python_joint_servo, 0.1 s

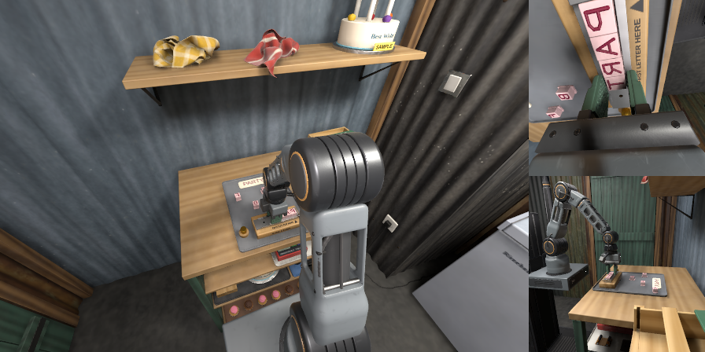R joints 8 16 123 0 40 83, 427 -48 921, 1 0 -100, -100 2 -1, 29. Torso joints 489. Base. Camera 19 138 1523, 69 -25 -67, -34 -94 0
arm.servo_j([0.131, 0.287, 2.150, 0.001, 0.699, 1.457])
arm.gripper.move(0.029)
torso.move(0.489)
base.move(0.000, 0.000, 0.000)

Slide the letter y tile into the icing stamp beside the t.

arm.servo_j([0.141, 0.275, 2.091, 0.001, 0.771, 1.368])
arm.gripper.move(0.038)
